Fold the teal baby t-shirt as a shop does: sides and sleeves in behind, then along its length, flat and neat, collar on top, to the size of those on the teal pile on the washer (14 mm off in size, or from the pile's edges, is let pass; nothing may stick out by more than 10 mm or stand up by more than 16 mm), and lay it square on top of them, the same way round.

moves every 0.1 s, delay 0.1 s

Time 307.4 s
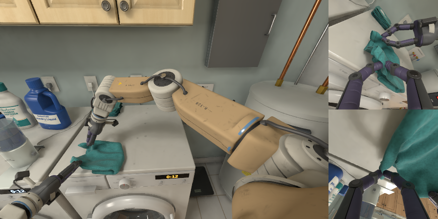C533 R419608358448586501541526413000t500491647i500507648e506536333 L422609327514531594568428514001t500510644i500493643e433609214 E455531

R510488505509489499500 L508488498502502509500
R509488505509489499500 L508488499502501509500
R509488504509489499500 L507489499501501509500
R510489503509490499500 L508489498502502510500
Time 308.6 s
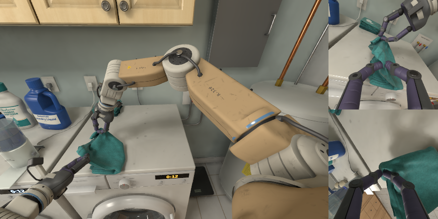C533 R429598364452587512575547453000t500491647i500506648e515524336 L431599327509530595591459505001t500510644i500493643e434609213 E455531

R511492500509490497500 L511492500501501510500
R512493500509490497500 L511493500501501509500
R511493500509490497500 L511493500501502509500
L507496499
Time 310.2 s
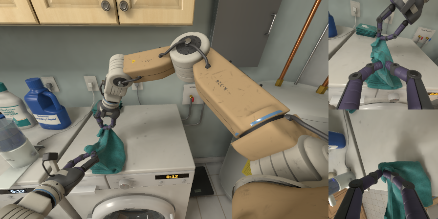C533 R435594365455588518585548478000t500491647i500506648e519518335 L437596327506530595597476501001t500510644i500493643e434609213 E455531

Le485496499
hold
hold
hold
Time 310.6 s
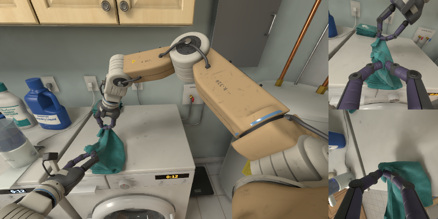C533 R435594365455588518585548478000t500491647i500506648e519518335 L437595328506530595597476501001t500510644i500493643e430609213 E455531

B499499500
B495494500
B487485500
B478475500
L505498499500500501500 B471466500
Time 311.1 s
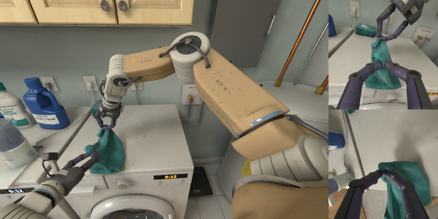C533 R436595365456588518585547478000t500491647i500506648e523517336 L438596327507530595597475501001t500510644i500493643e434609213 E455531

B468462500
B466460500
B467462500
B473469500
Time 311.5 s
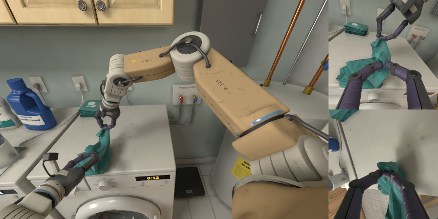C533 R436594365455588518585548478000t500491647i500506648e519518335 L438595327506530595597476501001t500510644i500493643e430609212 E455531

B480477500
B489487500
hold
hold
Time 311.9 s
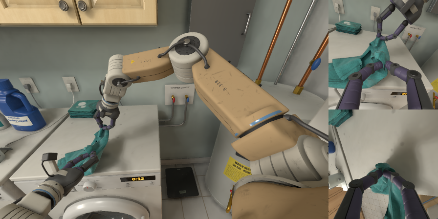C533 R434594365455588518585548478000t500491647i500506648e517518335 L436595327506530595597477501001t500510644i500493643e429609212 E455531

hold
hold
hold
hold
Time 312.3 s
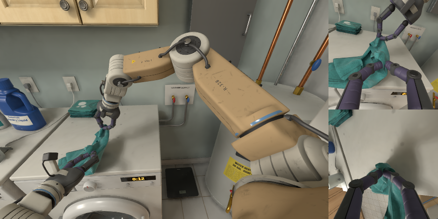C533 R435594365455588518585548478000t500491647i500506648e519518335 L437595328506530595597476501001t500510644i500493643e430609213 E455531

hold
hold
hold
hold
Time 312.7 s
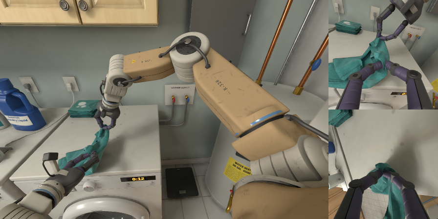C533 R435594365455588518585548478000t500491647i500506648e519518335 L437596328506530595597476501001t500510644i500493643e430609213 E455531

hold
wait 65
R504499500502494497500 L503500499500501506500
R507501501503489493500e493505498 L507501499501503511500
R508501501504486491500e490508498 L508502499501504514500
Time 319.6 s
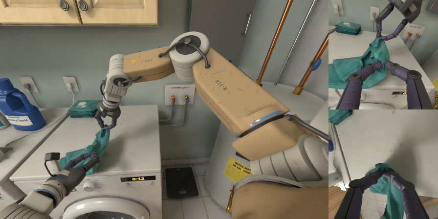C533 R437595365458589516589544486000t500491647i500506648e518518335 L439596328506530595599484499001t500510644i500493643e429609212 E455531

R508502501504486491500e489507497 L508502499501504514500
R508502501504485491500e488507496 L508502499501503514500
R509502501503486491500e487506494 L508503499501503514500
R508502501503486491500e486506493 L508503499501504514500
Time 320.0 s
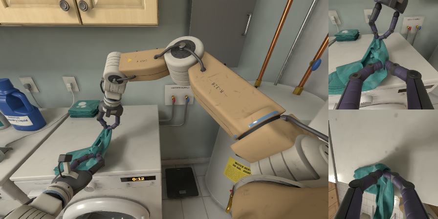C533 R440596366465593514594534504000t500491647i500506648e516520335 L442598328504530595600501495000t500510644i500493643e428608212 E455531

R508502501504486491500e485506492 L508503499500504515500
R508503500504486491500e484507492 L508503499500504515500
R508503500504486491500e484507491 L509503499501504514500
R507502500504486491500e483508490 L508503499501504514500
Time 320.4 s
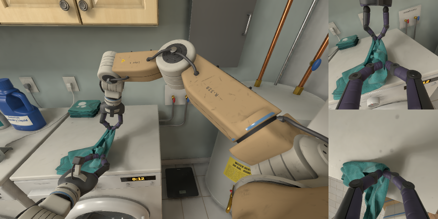C533 R444598367476596512594520528000t500491647i500506648e509522331 L445600328503530595596525489000t500510644i500493643e424607212 E455531

R507503500504486491500e482510489 L507504499501503514500
R507503500504485491500e482509488 L508504499501503514500
R507504499504486491500e483511489 L508504499500503514500
R507504499504486491500 L508504499500504514500
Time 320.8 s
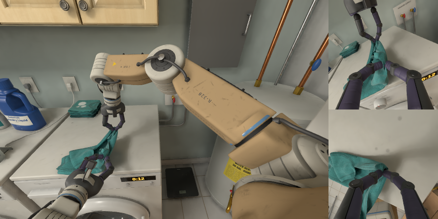C533 R446600368485598513588507547000t500491647i500506648e503524328 L448602328502530595589544485000t500510644i500494643e422605213 E455531

R508504499504486491500 L508503499500504514500
R507503499504486491500 L508504499500504514500
R508504499504486492500 L508504499500504514500
R507504498504486492500 L508505499500503514500
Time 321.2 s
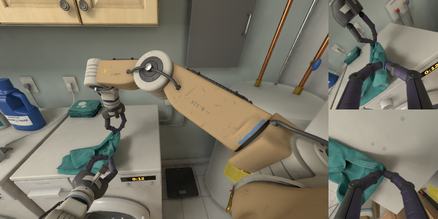C533 R449602368494599515578495562000t500491647i500506648e499526324 L451603328501530595579559481000t500510644i500494643e421604214 E455531

R508505498504486491500 L508505499500503514500
R507505498504486491500e487513490 L508505500500504514500
R507505498504486491500e487516491 L508506499500504514500
R507505498503486491500e487518491 L508506499500503514500
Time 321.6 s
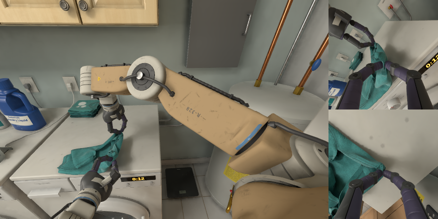C533 R452604369503598521560482578000t500491647i500506648e495529320 L454607329500530595562575477000t500510644i500494643e419602216 E455531

R507505498504486491500e487518489 L508506499500503514500
R507506498504486491500e489516492 L508506500500504514500
R507506498504486492500e493513494 L508505500500504514500
R507506498504486491500e496506495 L508506499499503514500
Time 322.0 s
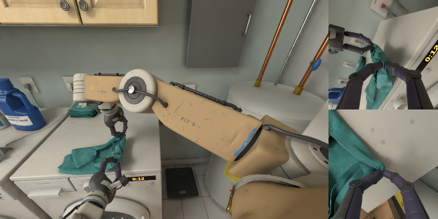C533 R454607369510596527540471587000t500491647i500506648e491534317 L457610329499529596544586474000t500510644i500494643e419600219 E455531

R507506498504487492500e498502498 L507506499499503513500
R506503498502491495500e499502499 L505504499500502509500
R504500498e499504499
Re499502498
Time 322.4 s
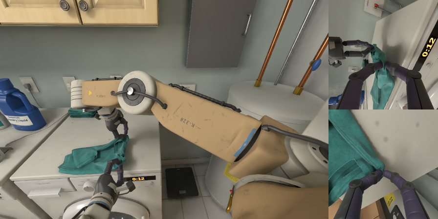C533 R455609369514594531526466590000t500491647i500506648e491534317 L459612329498530596532591473000t500510644i500494643e419599221 E455531

hold
hold
hold
hold
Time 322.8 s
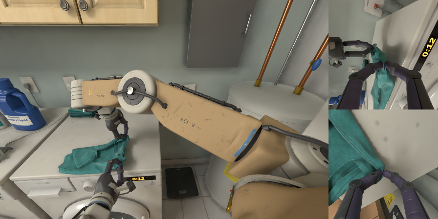C533 R455609369514594531526466590000t500491647i500506648e491534317 L459612329498530595532591473000t500510644i500494643e419598221 E455531

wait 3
R503499498
R505503500500501501500 L502500499500501502500
R507506501500502502500 L503501499500502504500
R508508501500503503500 L504503499500502506500
R507508501500503504500 L504504498500502506500
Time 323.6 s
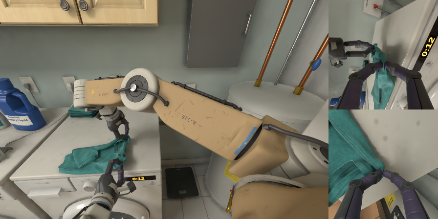C533 R456611370513594531528467590000t500491647i500506648e493533319 L460612329498530596529591472000t500510644i500494643e419598221 E455531

R507507501500503504500 L504505498500502506500
R506506501500503504500 L503505498500502505500
R505506501500503504500 L504505498500502505500
R505506500500503504500 L504506498500502505500e500496503
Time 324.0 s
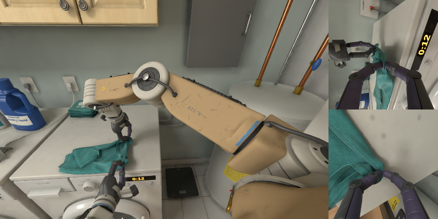C533 R458615371509595530534468588000t500491647i500506648e499532326 L461615329498529596520594472000t500510644i500494643e419598222 E455531

R504505500500503503500 L504507498500502506500
R504504500500503503500 L504507498500502506500
R504504500500503504500 L504508498499501505500
R503503499499503504500 L504509498499501505500
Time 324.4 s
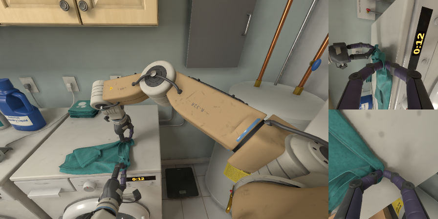C533 R460618372506595530540470587000t500491647i500506648e503532330 L463619328499529596512595471000t500510644i500494643e420597223 E455531

R502501499
R501500498 L501501498
L500499498
hold
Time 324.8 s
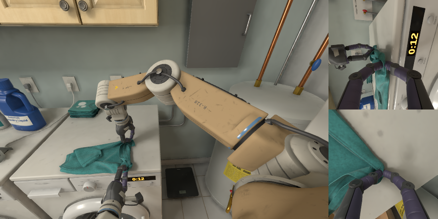C533 R460619372504596529542472586000t500491647i500506648e504532331 L464621328498530595508595470000t500510644i500494643e421597223 E455531

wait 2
R501498499501500500500
Rt500518490i500476486
Rt500505496i500493495
Rt500496499i500506499
Rt500494499i500508499
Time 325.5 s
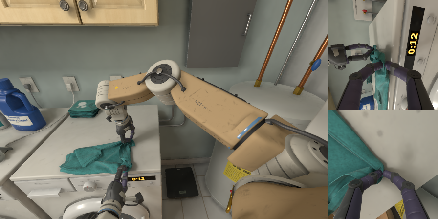C533 R460619372504595530542472586000t500490646i500507647e504532331 L464621328498530595508595470000t500510644i500494643e421597223 E455531

Rt500494500i500509500
Rt500497500i500505501
hold
Rt500497500i500503500
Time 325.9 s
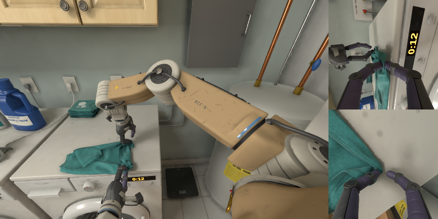C533 R460619372504595530542472586014t500485646i500515647e504532331 L464621328498530595508595470000t500510644i500494643e421597223 E455531

R501498498
R501497498t500496500i500504500
R501494498t500497500
R501492498i500503500
R501488498
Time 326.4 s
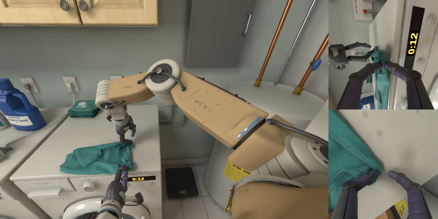C533 R460618372504595530542472586022t500480646i500519647e504532331 L464621328498530595508595470000t500510644i500494643e421597223 E455531

R501484498t500499500i500502500
R502482497499505503500t500499500
R503481495498510506500t500498500
R503483494497513508500t500499500
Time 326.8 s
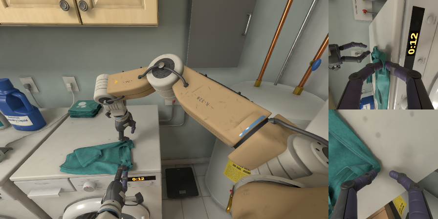C533 R460613372503596529545473585025t500479646i500521647e506528331 L464621328498530595508595470000t500510644i500494643e421597223 E455531

R503484494497513509500t500499500i500501500
R504486494497513509500
R504488493496514509500t500499500i500501500
R503489493496514508500
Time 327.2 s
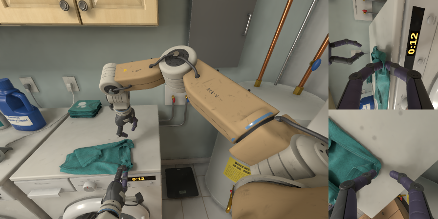C533 R461607370496597526563482576027t500478646i500522647e513524335 L464621328498530595508595470000t500510644i500494643e421597223 E455531

R502490493497513508500i500501500
R502490492497513509500
R502491491497513509500t500499500i500501500
R502492491497513509500
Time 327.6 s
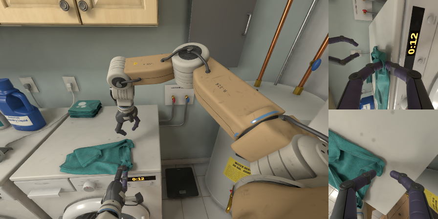C533 R462602367487597523579496561029t500477646i500523647e523523339 L463621328498530595508595470000t500510644i500494643e421597223 E455531

R502492491497513508500i500501500
R502493491497513508500
R501494490497513509500t500499500
R501496490497514509500e514502505
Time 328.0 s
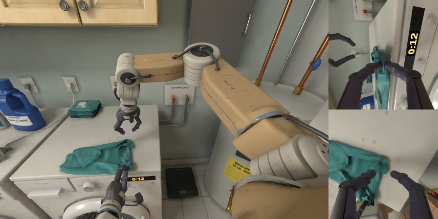C533 R462600364481596522588507547031t500476646i500523647e527523341 L463621328498530595508595470000t500510644i500494643e421597223 E455531

R501496490497513508500e512502504
R501497492497508505500e507501502
R501498496499503502500
hold
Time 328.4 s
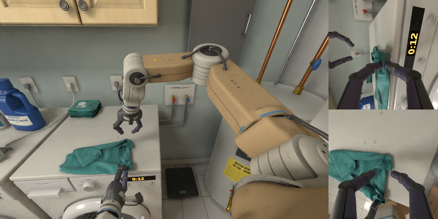C533 R462599361474594522593519530032t500475646i500524647e533523343 L463621328498530595508595470000t500510644i500494643e420597223 E455531

hold
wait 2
R499499498
hold
hold
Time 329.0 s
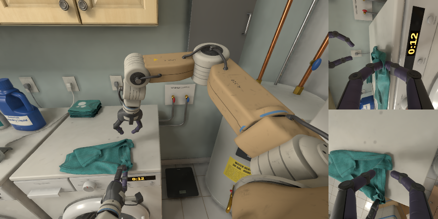C533 R462599361474594522593519530032t500475646i500524647e533523343 L463621328498530595508595470000t500510644i500494643e421597223 E455531

hold
R500500499t500502500i500499500
R501502500499500500500
R501503500498500499500
R502503500498500499500
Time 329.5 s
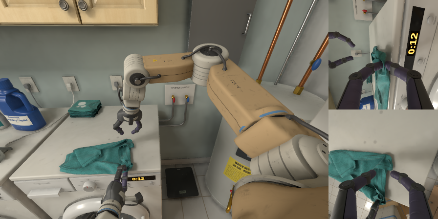C533 R462600361474594522593519530030t500477646i500523647e533524343 L463621328498530595508595470000t500510644i500494643e421597223 E455531

R502504499
R502504500499501500500
R502504500498501499500
R502504500
